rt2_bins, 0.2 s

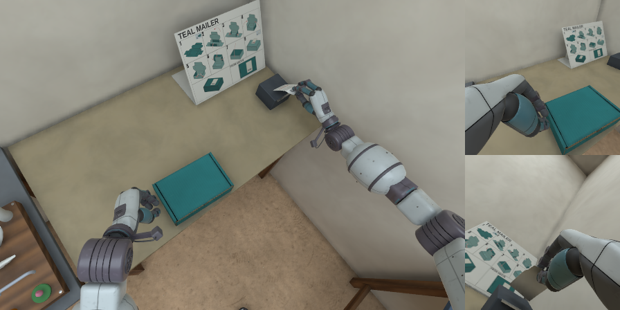R 749 -719 163, 90 -13 -43, 43 1 90, 0, tips 21 51 152, 30 67 154, 6 66 154. L 683 -14 173, -12 -41 -90, -98 18 5, 3, tips 22 -46 154, 30 -70 155, 6 -70 154. Base. Camera 487 8 950, 22 -37 -90, -62 -77 16

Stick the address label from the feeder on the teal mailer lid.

0 128 129 127 130 130 128 254 128 130 127 127 127 127 128 128 128 128 128 128 128 128 128 249 128 128 128 128 128 128 128 128 128 128 128 128
